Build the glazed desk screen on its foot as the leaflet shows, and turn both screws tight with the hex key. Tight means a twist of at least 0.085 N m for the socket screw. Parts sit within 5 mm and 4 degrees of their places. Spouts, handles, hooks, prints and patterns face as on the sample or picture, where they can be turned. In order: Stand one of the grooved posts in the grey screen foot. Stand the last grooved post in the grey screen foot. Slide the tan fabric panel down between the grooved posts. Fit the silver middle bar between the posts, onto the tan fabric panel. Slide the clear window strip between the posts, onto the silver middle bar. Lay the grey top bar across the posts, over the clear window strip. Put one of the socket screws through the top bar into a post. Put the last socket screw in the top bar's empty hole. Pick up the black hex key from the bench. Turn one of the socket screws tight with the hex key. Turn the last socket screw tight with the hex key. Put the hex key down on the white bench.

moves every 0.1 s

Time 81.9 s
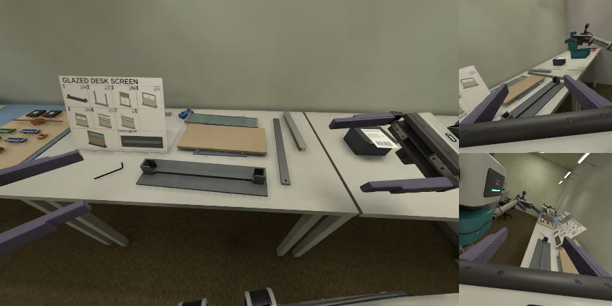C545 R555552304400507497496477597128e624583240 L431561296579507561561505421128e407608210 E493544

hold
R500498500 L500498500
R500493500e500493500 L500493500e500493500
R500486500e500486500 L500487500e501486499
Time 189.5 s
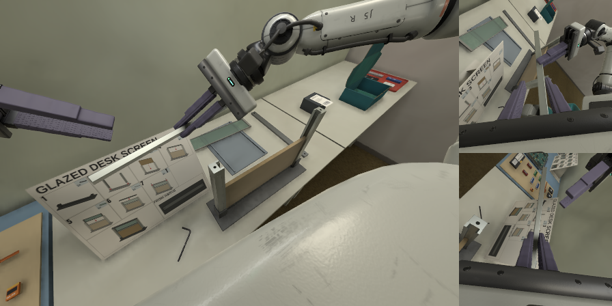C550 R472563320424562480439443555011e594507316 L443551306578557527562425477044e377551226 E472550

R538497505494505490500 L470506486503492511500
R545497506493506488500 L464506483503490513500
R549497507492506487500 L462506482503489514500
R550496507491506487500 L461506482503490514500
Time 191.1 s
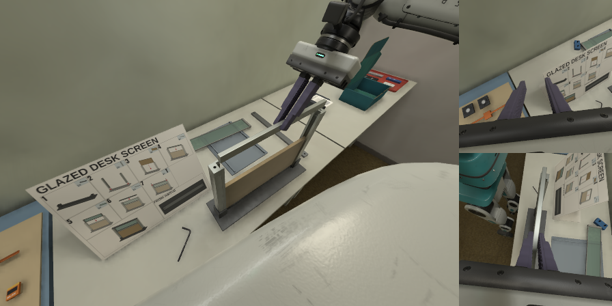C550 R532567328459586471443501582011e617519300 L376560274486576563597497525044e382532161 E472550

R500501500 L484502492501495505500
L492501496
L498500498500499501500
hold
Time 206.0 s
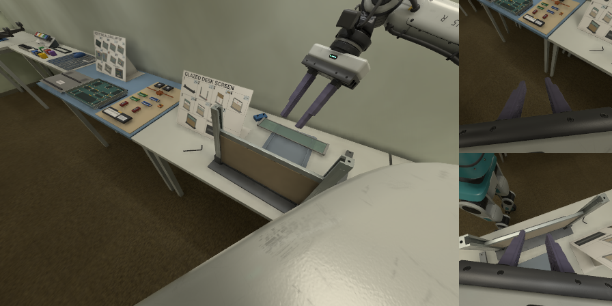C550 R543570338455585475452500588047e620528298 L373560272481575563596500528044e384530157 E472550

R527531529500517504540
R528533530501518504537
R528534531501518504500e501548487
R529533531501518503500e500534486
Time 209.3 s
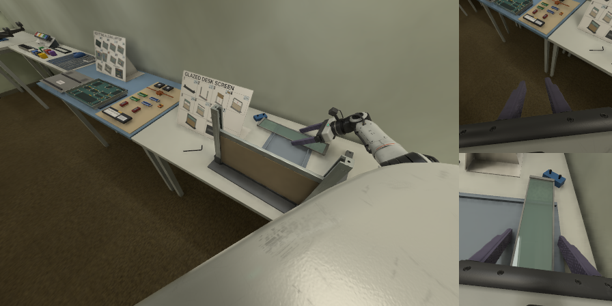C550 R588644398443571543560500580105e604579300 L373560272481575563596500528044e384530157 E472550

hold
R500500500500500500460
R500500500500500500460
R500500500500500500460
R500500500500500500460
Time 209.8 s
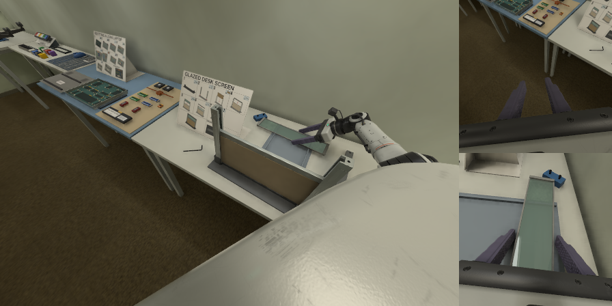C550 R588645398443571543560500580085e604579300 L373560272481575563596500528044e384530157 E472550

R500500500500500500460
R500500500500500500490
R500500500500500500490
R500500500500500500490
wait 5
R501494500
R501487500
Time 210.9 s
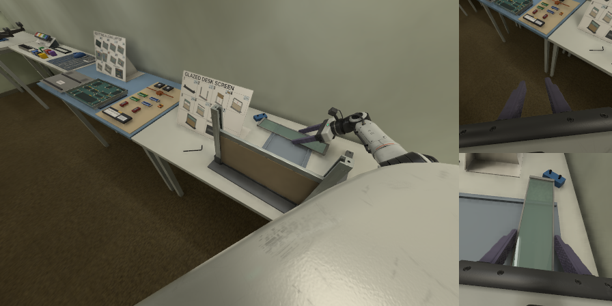C550 R588644398444571542560500580084e605579299 L373560272481575563596500528044e384530157 E472550

R500476500
R500468498
R501463498e514491492
R501461497
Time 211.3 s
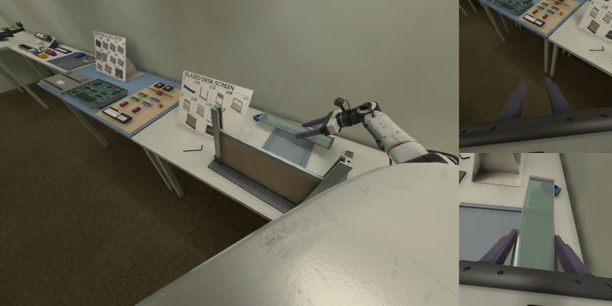C550 R589631398444571543560500580084e610575296 L373560272481575563596500528044e384530157 E472550

R499457496499500502500
R496453494498499502500
R492450493497499502500
R489448492496500503500
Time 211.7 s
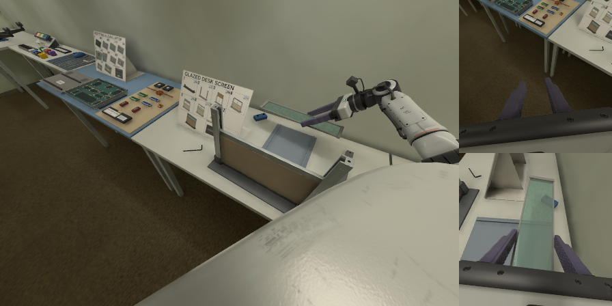C550 R588614396443571541560503580084e617566294 L373560272481575563596500528044e384530157 E472550

R488447491496499503500
R489447491497499503500e506481503 L501500500500500500490
R489447491497500503500e505481503 L507501503499500497500
R487447491496500503500e503478506 L516502507498499494500
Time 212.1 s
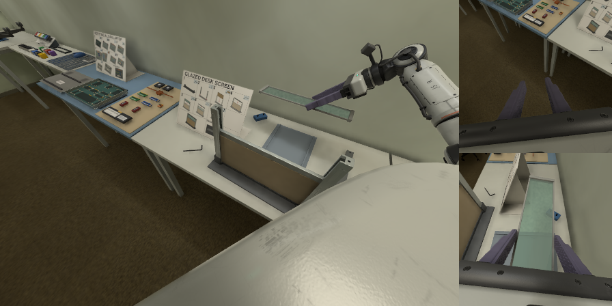C550 R582588391440572536560510579084e620557294 L374560273482576563596499528044e383531159 E472550

R486448491495499503500 L528502513495498491500
R486448490495499503500 L539502519493497487500
R483450488495500504500 L546502523492497485500
R480452485494499504500 L548501524491497484500
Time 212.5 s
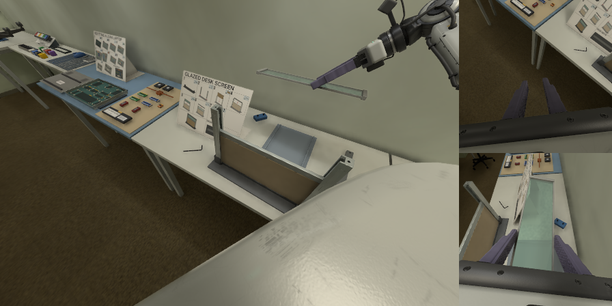C550 R576565387437572530559519579084e621544297 L390561281495583555593484533034e374540180 E472550

R475456481491499505500 L549499525490496485500
R470461477489500506500 L549498527489496485500e498503572
R465472473488499508500 L549496528489496485500
R460480470486498509500 L549495528489496486500
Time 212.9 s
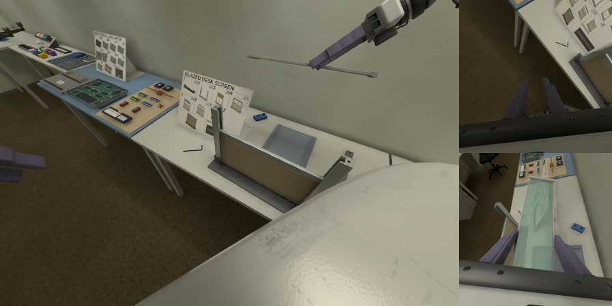C550 R562548377431570517556537575084e622528296 L412560292512591541585469543034e373543212 E472550

R457489467485499509500 L549494528488496487500e513486555
R456496466484499509500 L547492529488496487500e517482551
R455502465484498510500 L547490529488495487500e520482545
R455505466484499510500 L547490528488494487500e522480540
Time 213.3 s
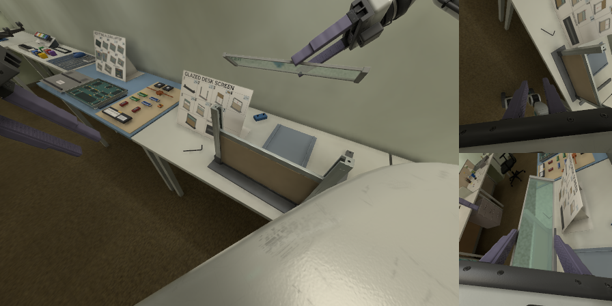C550 R543546362422563500548560564084e622528296 L433557305529593524575463555034e381536236 E472550

R455507466484499510500 L545489527488494488500
R455507466484498509500 L544487526488494488500
R455507467484499509500 L543486524488493489500
R456508467484499510500 L542486523487493489500
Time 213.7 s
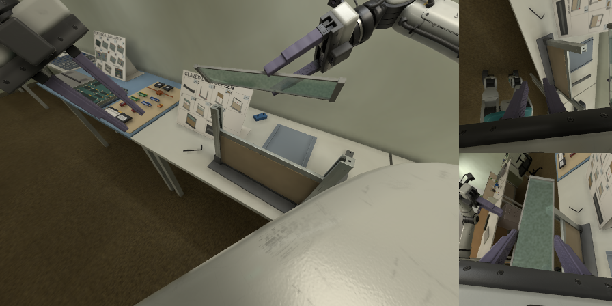C550 R523549346415550484538580547084e622531297 L453551316543590508562464569034e394529253 E472550

R457509468484499510500 L542486522487492489500
R457510469484499509500 L541485521487492490500
R458511470485499508500 L538484519488492491500
R462511473487500508500 L534485517489492492500
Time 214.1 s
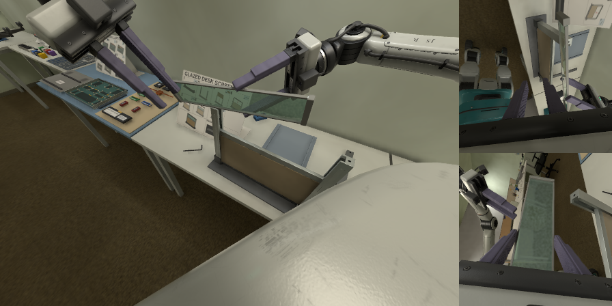C550 R506552334410535473527592528084e619524300 L469545325555584497550470581034e411524266 E472550

R472508480490500506500 L525489513492494494500
R483505488494500504500 L515492508495496496500
R491502494498500502500 L506496504
L501499501500499499500
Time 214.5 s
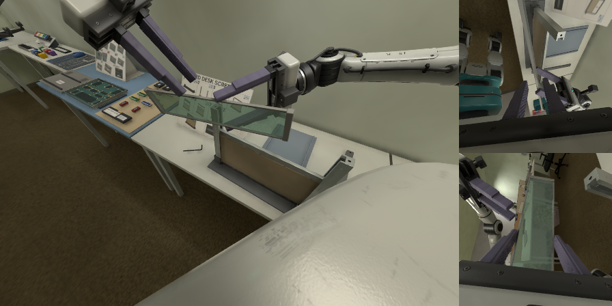C550 R495555326408524469520597515084e615522303 L479541329562578492541477588034e420521270 E472550

L500500500
R501500501500500501500
hold
hold
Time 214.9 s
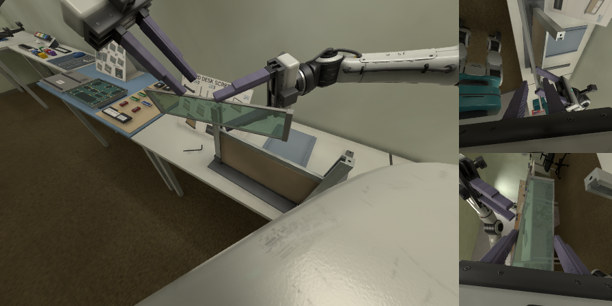C550 R495556326408524469520597515084e615522303 L479541330562578492541476588034e420521269 E472550

hold
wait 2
L503503500
L507507499
L512512498
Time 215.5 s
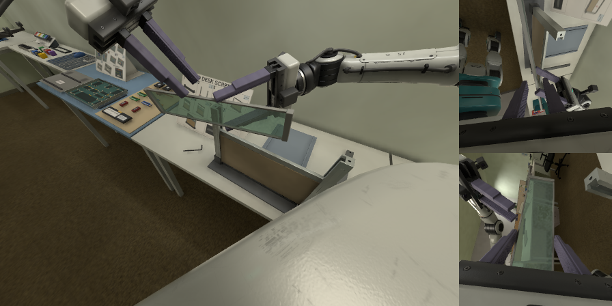C550 R495556326408524469520597515084e615522303 L480542329562578492541476588034e419522270 E472550

L515516498499499500500
L515516498
L513514498
L509510498
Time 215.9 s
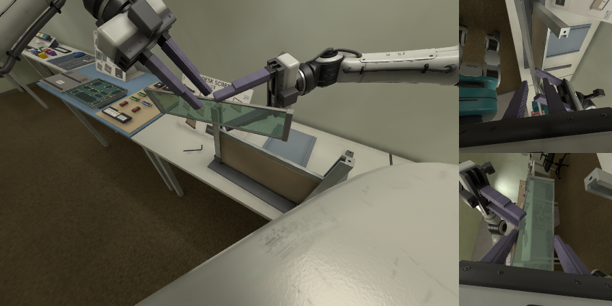C550 R495556326408524469520597515084e615522303 L487549329562578492540477589034e419527270 E472550

L505506499
hold
hold
L501500500500500500466
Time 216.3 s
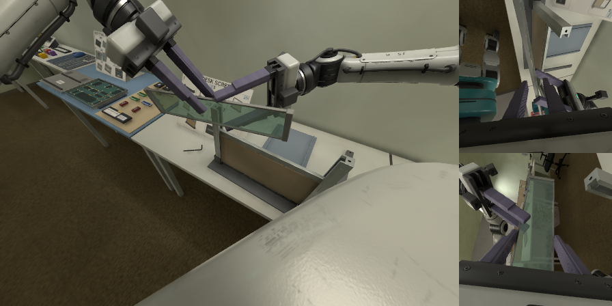C550 R495556326408524469520597515084e615522303 L488551328562578492540477589034e419528270 E472550

hold
hold
hold
hold
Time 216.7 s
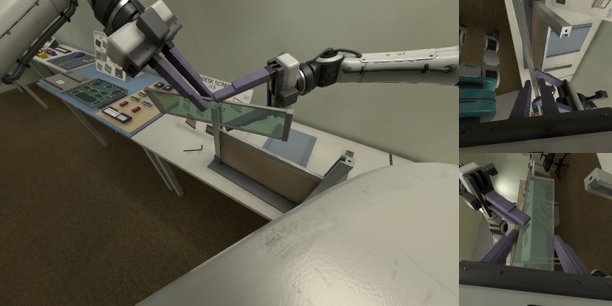C550 R495556326408524469520597515084e615522303 L488551328562578492540477589008e419528270 E472550

hold
L500499500
hold
R500500499500500500519
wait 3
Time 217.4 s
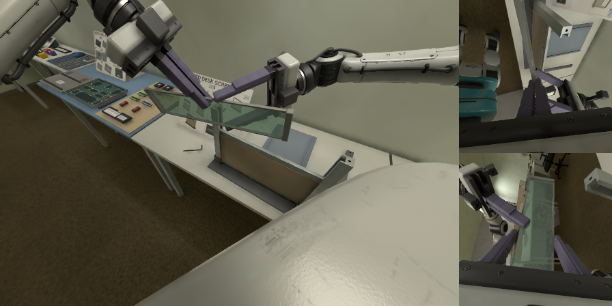C550 R495555326408524469520597515086e615522303 L488551328562578492540477589003e419528270 E472550

hold
hold
hold
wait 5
R505498502
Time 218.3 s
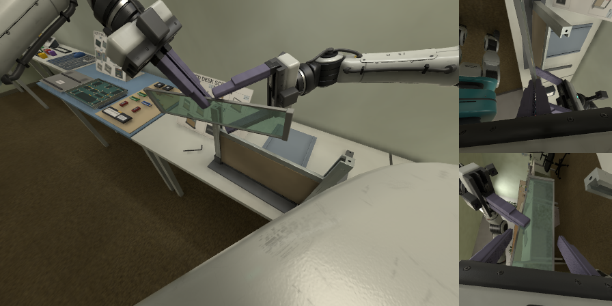C550 R495556326408524469520597515103e615522303 L488551328562578492540477589003e419528270 E472550

R511496504
R521494507
R528492510500500500460 L500499500
R530493514501501499460
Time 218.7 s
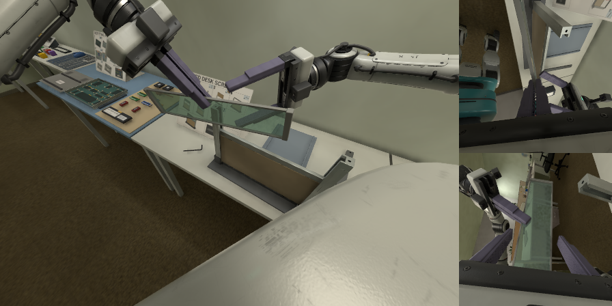C550 R502553328408524469520597515103e620529299 L488551328562578492540477589003e419528270 E472550

R529495519503501497460 L499499500
R524499529505503494500 L496498500499498501500
R518503538508506491460 L493497499498496502500
R513506544510508489470e492467507 L487496499496493503500
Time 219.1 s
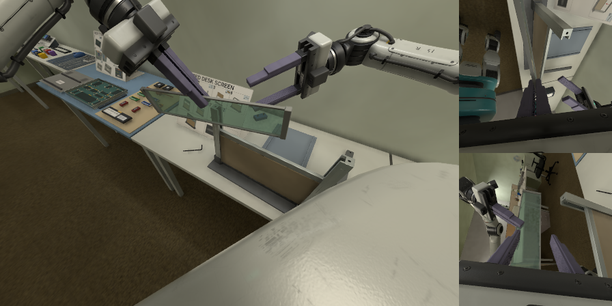C550 R514552342409534476529593521062e621531298 L487550328561579493538479590003e418527270 E472550

R512507548511508488500e489465508 L481494499494490505500
R511507548511508488500 L478493499493488506500
R510505544511508489500 L477494499493487506500
R508503533508507492500 L477494499493488506500
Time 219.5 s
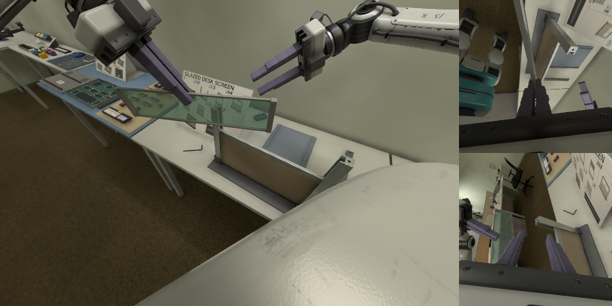C550 R519556362415552494548582531050e615517302 L478548328555583495522491597003e415523268 E472550

R505503521505504495500 L480493499494489506500
R503502511503502497500 L486495499496492505500
L491497499497495503500
L495499500
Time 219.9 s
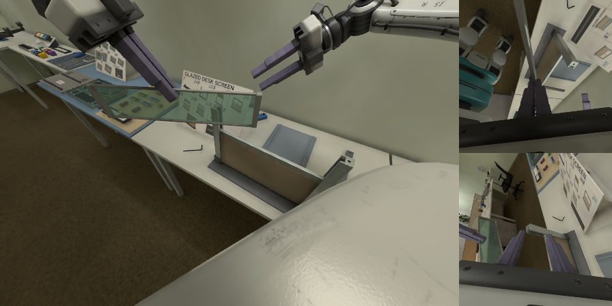C550 R521556368417556500553578533050e613514303 L471546327550587496510499600003e414519266 E472550

hold
hold
hold
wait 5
L500500500 B500500497
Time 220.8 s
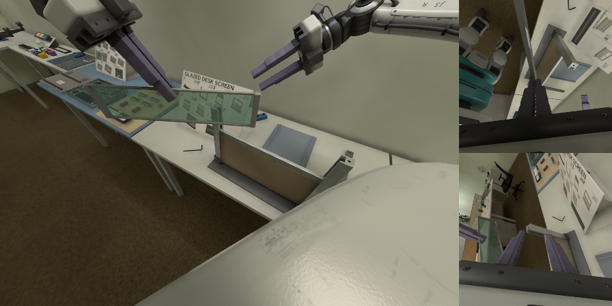C550 R521556368417556500553578533050e613514303 L470546328550587496509500600003e414519266 E472550

B500500487
B500500472
R502500500 L502499500 B500500458
B500500447
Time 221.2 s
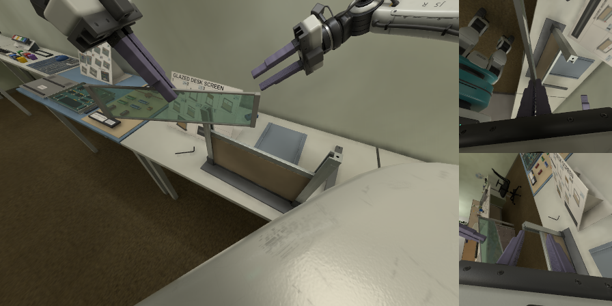C550 R521556368417556500553578533050e613514303 L471546328550587495509500600003e414519266 E472550

R502500500 B500500438
B500500432
L501499500 B500500429
B500500429
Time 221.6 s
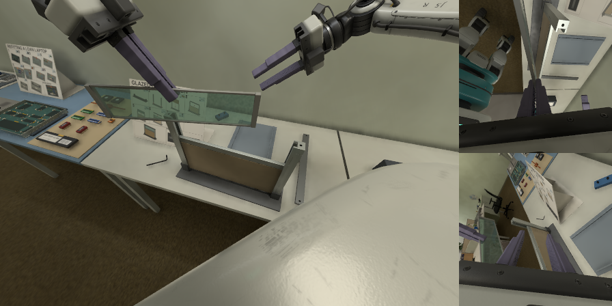C550 R521556368417556500553578533050e616514299 L471546328550587495509500600003e416519269 E472550

B500500433
B500500440
B500500449
B500500460
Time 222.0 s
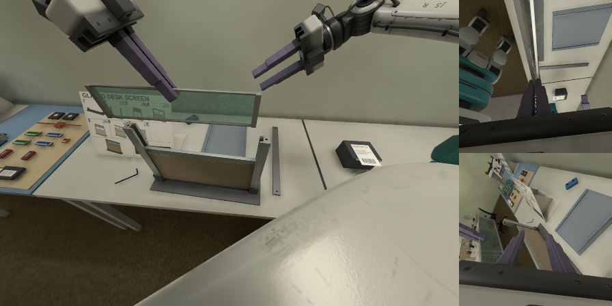C550 R521556368417556500553578533050e613514302 L471546328550587495509500600003e414519267 E472550

L499500499 B500500474
R498500500 L498500499 B500500488
R497500500
L498499500
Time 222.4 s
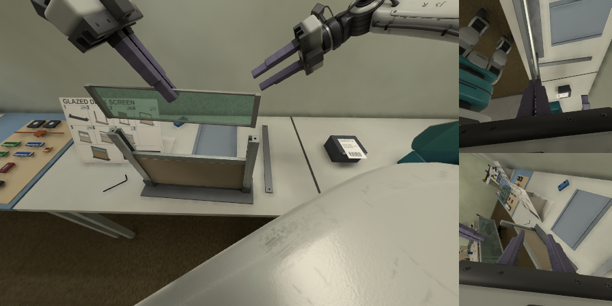C550 R521556368417556500553578533050e613514303 L471546328550587496509500600003e414519266 E472550

hold
hold
hold
hold
hold
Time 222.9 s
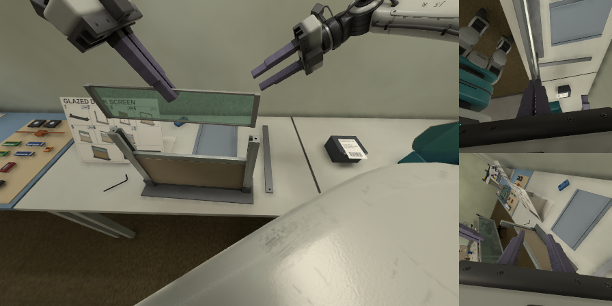C550 R521556368417556500553578533050e613514303 L470546328550587496509500600003e414519266 E472550

L499502499
L498506499
L498512499500499500500
L498516499
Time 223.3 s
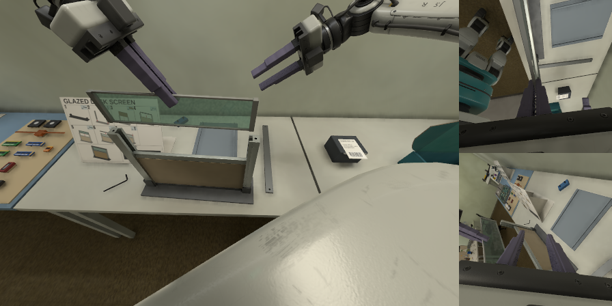C550 R521556368417556500553578533050e613514303 L470550327550587496509500600003e412521266 E472550

L499514500
L500509500
L500504499
hold
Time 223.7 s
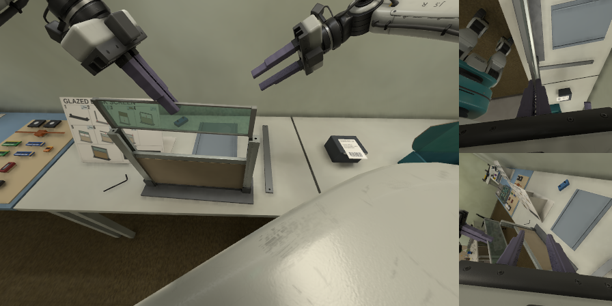C550 R521556368417556500553578533050e613514303 L470554327550587496509500600003e410524265 E472550

hold
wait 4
L500501501
L501503501
L501507501
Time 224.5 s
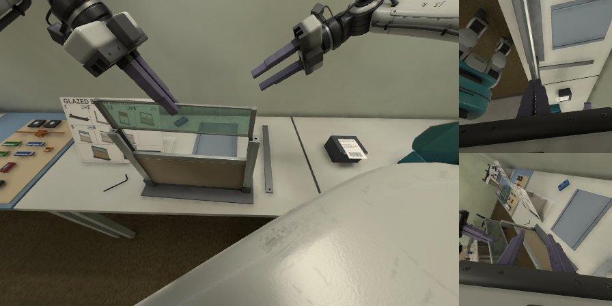C550 R521556368417556500553578533050e613514303 L470555327550587496509500600003e410525265 E472550

L501509501500499499500
L500512500
L499516499
L500524500
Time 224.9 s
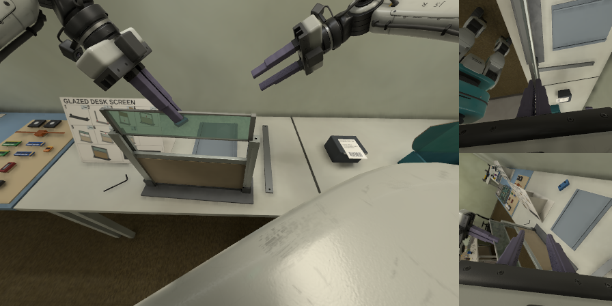C550 R521556368417556500553578533050e613514303 L470561328551586497508499600003e408528265 E472550

L499533500
L498536501
L498534500
L498527500
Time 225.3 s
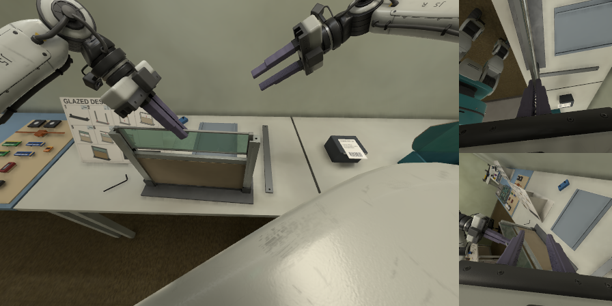C550 R521556368417556500553578533050e613514303 L470576328551586497508499600003e406536264 E472550

L499519500
L499511500
L499506500
L500502500
hold
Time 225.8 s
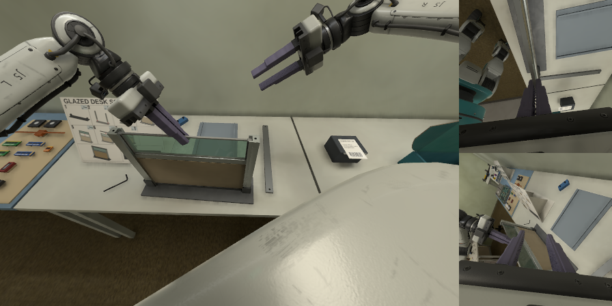C550 R521556368417556500553578533050e613514303 L470580328550586497508500600003e405539264 E472550

hold
L501502500500500500531
hold
hold
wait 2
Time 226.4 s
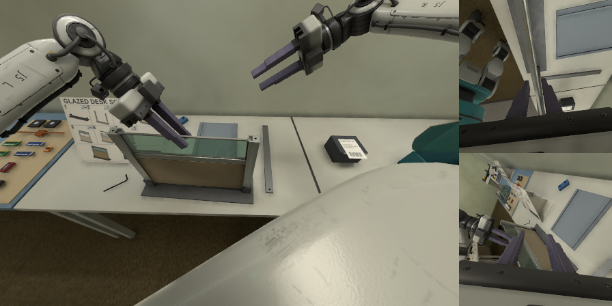C550 R521556368417556500553578533050e613514303 L470580328550586496508500600034e405539263 E472550

hold
hold
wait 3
L498496500
L496491500
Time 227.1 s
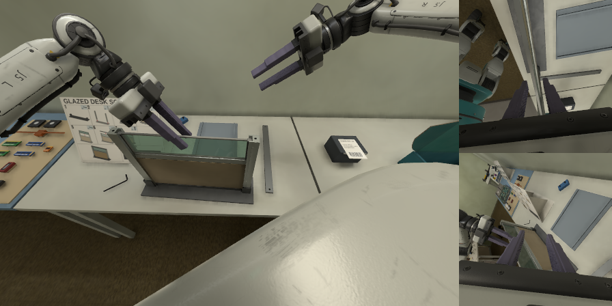C550 R521556368417556500553578533050e613514303 L470580328550586496508500600034e405539263 E472550

L494483501
L492477501
L490472500
L489470501
